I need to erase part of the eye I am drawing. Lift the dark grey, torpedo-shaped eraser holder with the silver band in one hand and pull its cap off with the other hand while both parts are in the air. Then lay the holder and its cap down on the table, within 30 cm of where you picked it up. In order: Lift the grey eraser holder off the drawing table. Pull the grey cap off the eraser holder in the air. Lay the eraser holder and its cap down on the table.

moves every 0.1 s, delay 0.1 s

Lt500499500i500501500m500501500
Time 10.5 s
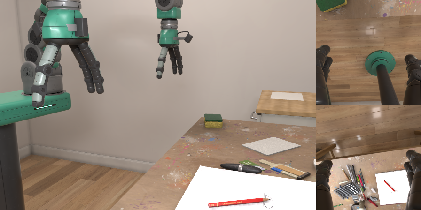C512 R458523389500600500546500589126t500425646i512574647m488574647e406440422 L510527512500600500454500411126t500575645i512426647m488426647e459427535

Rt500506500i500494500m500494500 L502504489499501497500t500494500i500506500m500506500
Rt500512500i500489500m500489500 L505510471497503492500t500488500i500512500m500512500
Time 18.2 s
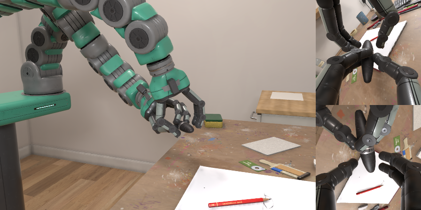C512 R517550424538592513589460522036t500473645i512526646m488526646e432468433 L512551433553523418431567474007t500516646i512499643m488483647e436486491

hold
Rt500504500i500496500m500496500
hold
Rt500504500i500496500m500496500
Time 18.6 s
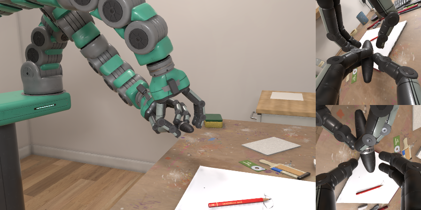C512 R517550423538591513589460522035t500473645i512526646m488526646e432468433 L512551433553523418431567474007t500516646i512499643m488483647e436486491

Rt500504500i500496500m500496500
Rt500504500i500496500m500496500
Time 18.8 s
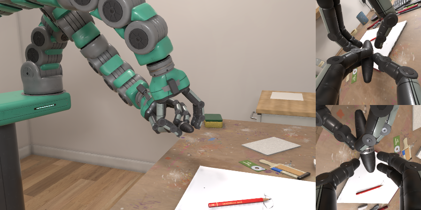C512 R517550423538591513589460522029t500476645i512523646m488523646e432468433 L512551433553523418431567474007t500516646i512499643m488483647e436486491

Rt500504500i500496500m500496500
Rt500504500i500496500m500496500
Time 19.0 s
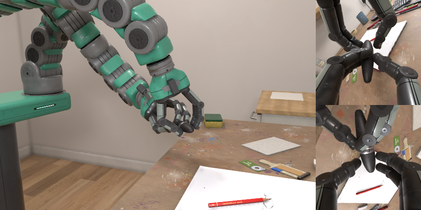C512 R517550423538591513589460522023t500479645i512520646m488520646e432468433 L512551433553523418431567474007t500516646i512499643m488483647e436486491

Rt500504500i500496500m500496500
Rt500504500i500496500m500496500
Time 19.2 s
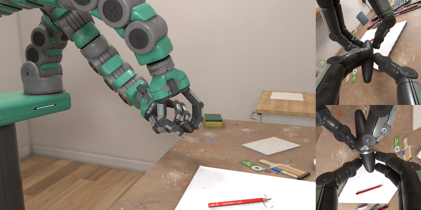C512 R517550423538591513589460522021t500481645i512519646m488519646e432468433 L512551433553523418431567474007t500516646i512499643m488483647e436486491

Rt500505498i500496499m500496499
R500501500t500516493i500488495m500488495
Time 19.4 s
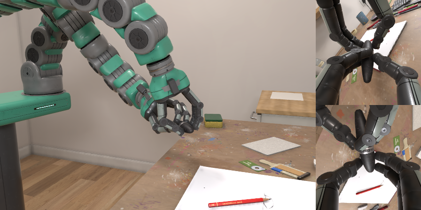C512 R517550423538591513589460522019t500482646i512518647m488518647e432468433 L512551433553523418431567474007t500516646i512499643m488483647e436486491

Rt500525487i500481492m500481492
R500500499t500526486i500479491m500480491
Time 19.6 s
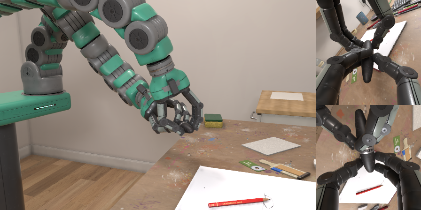C512 R517550423538591513589460522017t500483645i512517646m488517646e432468433 L512551433553523418431567474007t500516646i512499643m488483647e436486491

R500499498i500479491m500479491
R501499497t500525487
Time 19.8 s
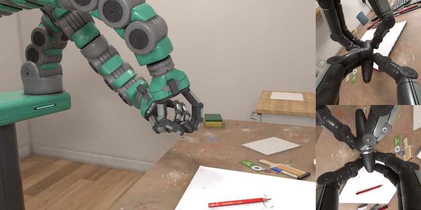C512 R517551423538591513589460522015t500484644i512517646m488516646e432468433 L512551433553523418431567474007t500515646i512499643m488483647e436486491

R501499497
Lt500486494i500502499m500518493
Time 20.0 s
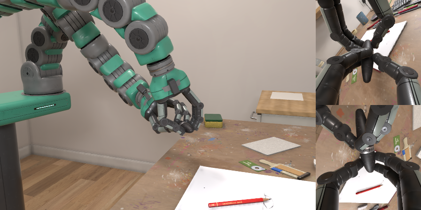C512 R517550423538592513589460522015t500484644i512517646m488516646e432469432 L512551433553523418431567474007t500515646i512499643m488482647e436486491

R500500497 Lt500483493i500504498m500520492
R501500496 Lt500481491i500506497m500522491
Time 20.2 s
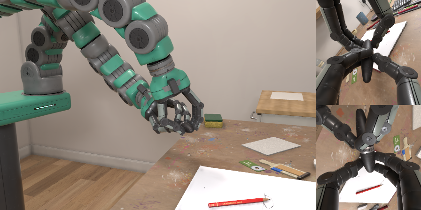C512 R517550423538591513589460522015t500484644i512517646m488516646e432469432 L512551433553523418431567474007t500515646i512500642m488482647e436486491

R501500495 Lt500479490i500507497m500525489
R501500495 Lt500477488i500507496m500528487
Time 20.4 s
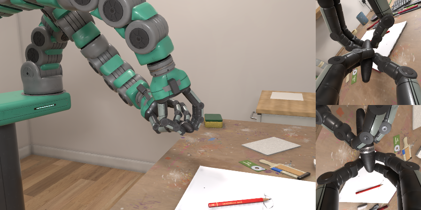C512 R517550422538592513589460522015t500484644i512517646m488516646e432469432 L512551433553523418431567474004t500514645i512503641m488482647e436486491

R501500495 Lt500477487m500529486
R502501496 Lt500483492i500500499m500525489
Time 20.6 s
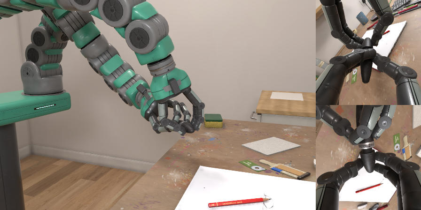C512 R517550421538592513589460522015t500484644i512517646m488516646e432469431 L512551433553523418431567474003t500513645i512505640m488481647e436486491

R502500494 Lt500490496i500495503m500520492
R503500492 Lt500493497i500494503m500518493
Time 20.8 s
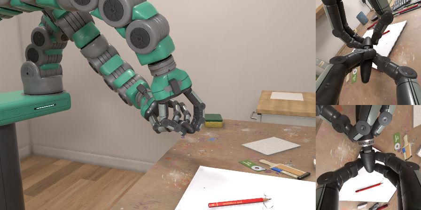C512 R518550420538592513589460522000t500493641i512511644m488509643e433470431 L512551433553523418431567474003t500513645i512505640m488481647e436486491

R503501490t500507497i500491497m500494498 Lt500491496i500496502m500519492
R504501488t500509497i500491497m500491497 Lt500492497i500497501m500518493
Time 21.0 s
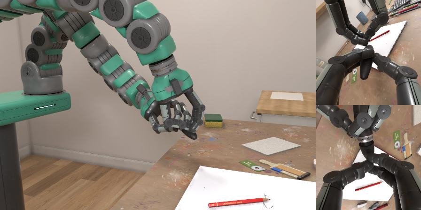C512 R518550418538592513589460522000t500500637i512504641m488504641e433471429 L512551433553523418431567474005t500514645i512501642m488482647e435486491

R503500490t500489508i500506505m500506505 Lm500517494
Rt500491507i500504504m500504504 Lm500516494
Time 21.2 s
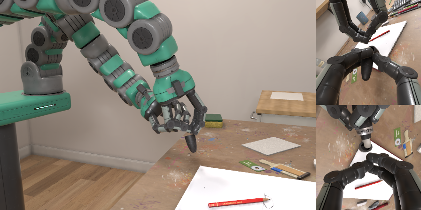C512 R519550416538592513589460522000t500500639i512504643m488505642e433473427 L512551433553523418431567474006t500515645i512500642m488483647e435486491

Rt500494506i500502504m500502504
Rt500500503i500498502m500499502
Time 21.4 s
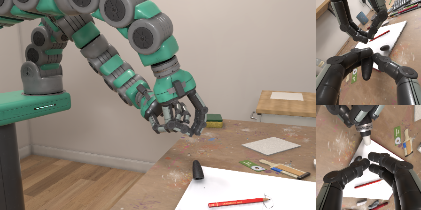C512 R519550415538592513589460522000t500493644i512508646m488508645e434474426 L512551433553523418431567474007t500515646i512499643m488483647e435486491

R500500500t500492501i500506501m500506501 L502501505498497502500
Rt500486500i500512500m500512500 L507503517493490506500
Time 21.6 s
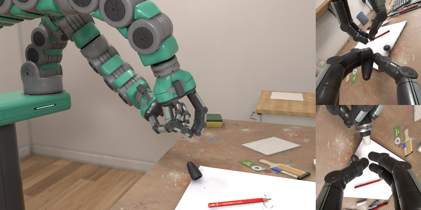C512 R519550415538592513589460522000t500493646i512507647m488508647e434474426 L512551433553523419431567473007t500515646i512499643m488483647e436486491

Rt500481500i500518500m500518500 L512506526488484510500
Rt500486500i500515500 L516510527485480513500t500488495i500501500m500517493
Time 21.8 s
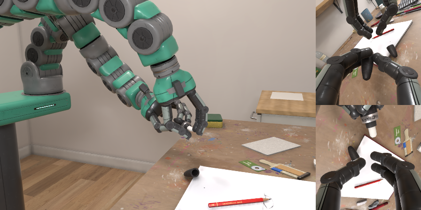C512 R519550415538591513589460522014t500484646i512514647m488514647e433474426 L514552438559521422430561463007t500515646i512499643m488483647e436486491

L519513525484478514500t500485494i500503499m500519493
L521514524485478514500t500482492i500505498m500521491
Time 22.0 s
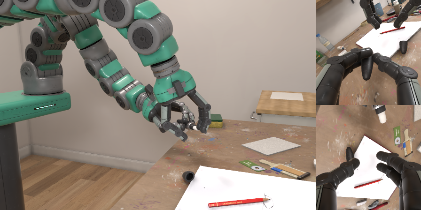C512 R519550415538591513589460522032t500475646i512524647m488524647e434474427 L518554444568519430431549446007t500515646i512499643m488483647e438486491

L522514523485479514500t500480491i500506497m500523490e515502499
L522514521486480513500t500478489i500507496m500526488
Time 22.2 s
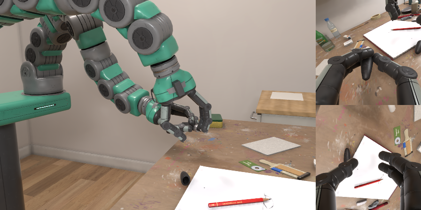C512 R519550415538591513589460522036t500473646i512526647m488526647e434474427 L523557449577519439437535431005t500514645i512502641m488482647e442486491

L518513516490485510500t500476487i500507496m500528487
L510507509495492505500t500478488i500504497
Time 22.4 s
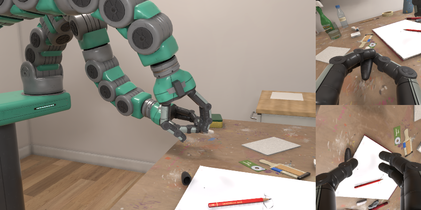C512 R519550415538591513589460522036t500473646i512526647m488526647e433474427 L528561454583521448444522420003t500514645i512505640m488482647e446487491

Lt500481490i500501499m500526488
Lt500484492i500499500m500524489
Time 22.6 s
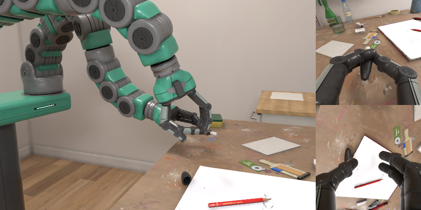C512 R519550415538591513589460522036t500473646i512527647m488526647e434474427 L529562455584522451447519417002t500513645i512506639m488482647e448487491

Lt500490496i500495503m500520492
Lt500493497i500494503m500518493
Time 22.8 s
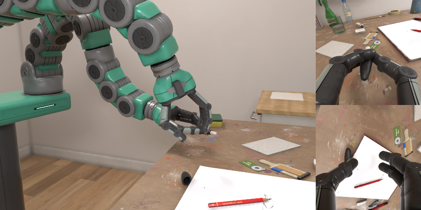C512 R519550415538591513589460522036t500473646i512527647m488526647e434474427 L529562455584522451447519417003t500513645i512505640m488481647e448487491

hold
L500499499
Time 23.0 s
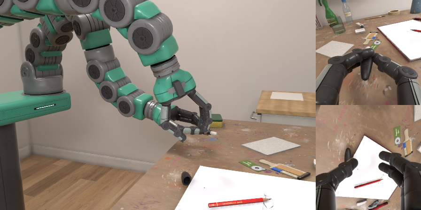C512 R519550415538591513589460522036t500473646i512527647m488526647e434474427 L529562455584522451447519417005t500514645i512502641m488482647e448487491

hold
hold
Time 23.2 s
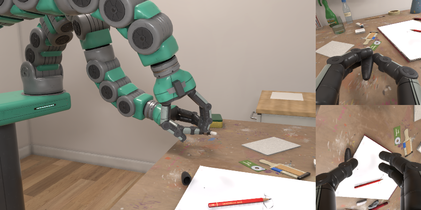C512 R519550415538591513589460522036t500473646i512527647m488526647e434474427 L529561455584522451447519417007t500515645i512499642m488483647e448487491

hold
R497515495499509504500 Lt500490496m500516494
R494530490498519507500
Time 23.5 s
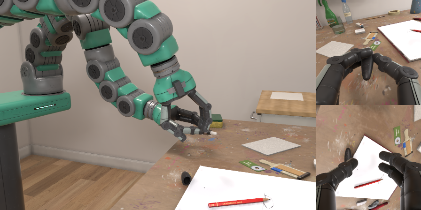C512 R519550415538591513589460522036t500473646i512527647m488526647e434474427 L529561455584522451447519417007t500515645i512499643m488483647e448487491

R493538490497524509500
R493537491497525509500
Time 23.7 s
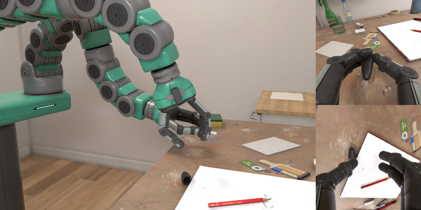C512 R518554414536593509592463514036t500473646i512527647m488526647e435477428 L529561455584522451447519417007t500515645i512499643m488483647e448487491

R494534493497522508500
R496529495498517507500
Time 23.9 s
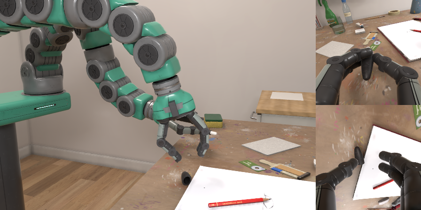C512 R517564411529596499595471494036t500473646i512527647m488526647e438481431 L529561455584522451447519417007t500515645i512499643m488483647e448487491

R499521498499510505500
R498516500500504505500
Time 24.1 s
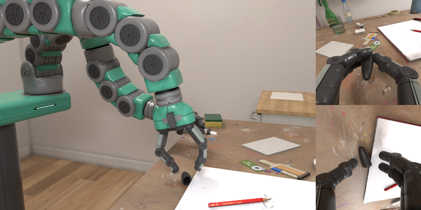C512 R515570410524597495595476482036t500473646i512527647m488526647e441486433 L529561455584522451447519417007t500515645i512499643m488483647e448487491

R495510501500500504500
R494503502500500503500
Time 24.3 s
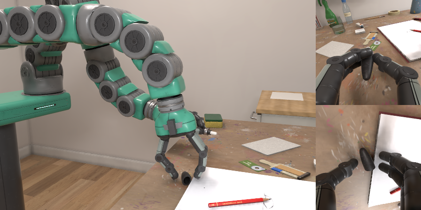C512 R515573409521598494595478479036t500473646i512527647m488526647e442491433 L529561455584522451447519417007t500515645i512499643m488483646e448487491

R493502502500500504500t500498500
R493502502501500504500i500499499
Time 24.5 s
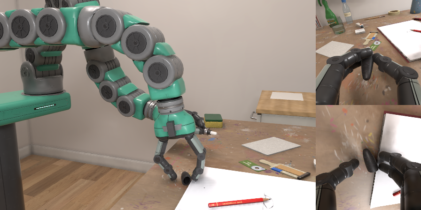C512 R514574410518598494596481479034t500475645i512527647m488526647e443491433 L529561455584522451447519417007t500515645i512499643m488483646e448487491

R492503502501500504500t500498500
R491505502501500505500
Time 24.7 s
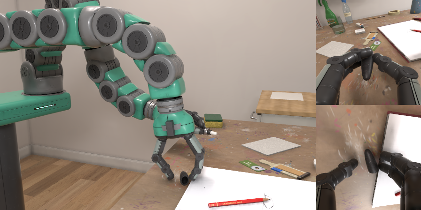C512 R512574410516599495596484479038t500473645i512529647m488526647e443492433 L529561455584522451447519417007t500515645i512499643m488483646e448487491

R492506502501500505500
R494505501501500504500t500499500
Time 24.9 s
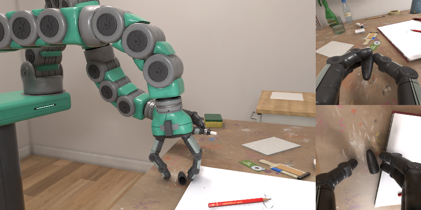C512 R511575411513599495597487478037t500473645i512527646m488528647e443492433 L529561455584522451447519417007t500515645i512499643m488483646e448487491

Rt500497501
hold
